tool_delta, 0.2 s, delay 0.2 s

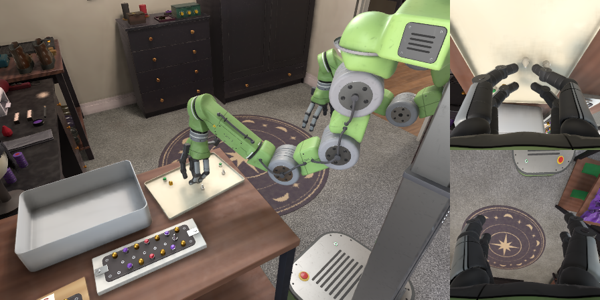R 371 644 1070, 0 100 0, -76 0 -65, 126, tips 18 -74 147, 18 74 147, -18 74 147, -18 -74 147. L -136 666 758, -21 97 -16, 60 0 -80, 21, tips 18 19 147, 18 -19 146, -18 -19 146, -18 19 147. Base. Camera 705, -2 59 81, 100 4 0

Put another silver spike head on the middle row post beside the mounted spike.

R500500500500500500500 L504500513500500500501t500500500i500501500m500500500r500500500 B500500500
